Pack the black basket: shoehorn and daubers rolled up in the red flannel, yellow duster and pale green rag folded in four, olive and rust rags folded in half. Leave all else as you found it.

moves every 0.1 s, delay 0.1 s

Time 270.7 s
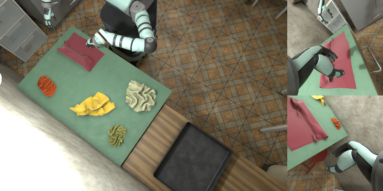C576 R337790450500600500467500406040t512513605i518565606m504566605e321759542 L410796407500600500598500481040t513487605i518434605m503434605e505752385

L508504496500511500500
L510506495500513500500
L510506495500514500500
L510505495500514500500
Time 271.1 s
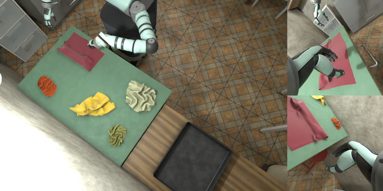C576 R337790450500600500467500406040t512513605i518565606m504566605e321759542 L413799405500600500594501465040t513487605i518434605m503434605e507755385

L510505495500514500500
L510506495499514500500
L509505496500512500500
L506502498500507500500
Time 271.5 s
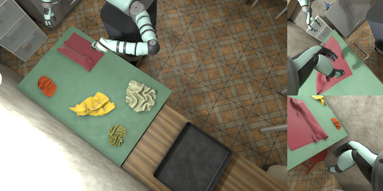C576 R337790450500600500467500406040t512513605i518565606m504566605e321759542 L417802403499600500584501446040t513487605i518434605m503434605e509758384

hold
L501499501
hold
hold
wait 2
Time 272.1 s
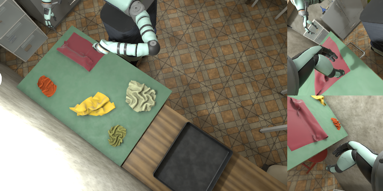C576 R337790450500600500467500406040t512513605i518565606m504566605e321759542 L418802402499600500582500443040t513487605i518434605m503434605e509759384

L500499501
hold
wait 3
R504499500499500498500
R510499497498500494500
